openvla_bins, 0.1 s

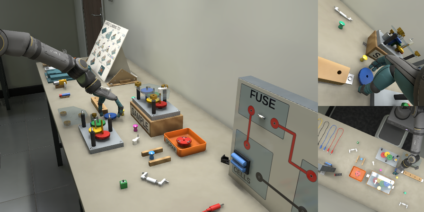R -192 30 1182, 1 92 40, 100 0 -1, 55, tips 13 5 105, 18 73 106, 3 73 105. Base. Camera 1321, -1 -92 -40

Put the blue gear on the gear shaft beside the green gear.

128 128 128 128 128 128 171 128 127 128 128 128 128 128 128 128 128 128 128
